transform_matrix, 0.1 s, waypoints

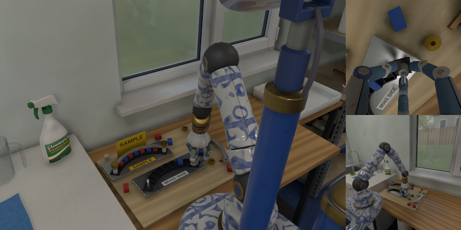R 456 -134 53, 1 3 -100, -100 -3 -1, 27, tips 0 -21 146, 18 11 146, -19 11 147. Base. Camera -281 491 905, 69 -47 -55, -56 -83 1
matrix: 0.029 -1.000 0.007 0.456 -0.999 -0.029 0.030 -0.134 -0.029 -0.007 -1.000 0.053; gripper: 0.027; thumb: 0.000 -0.021 0.146; index: 0.018 0.011 0.146; middle: -0.019 0.011 0.147
base: 0.000 0.000 0.000

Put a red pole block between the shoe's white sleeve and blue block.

matrix: 0.029 -1.000 0.007 0.456 -0.999 -0.029 0.029 -0.134 -0.029 -0.008 -1.000 0.064
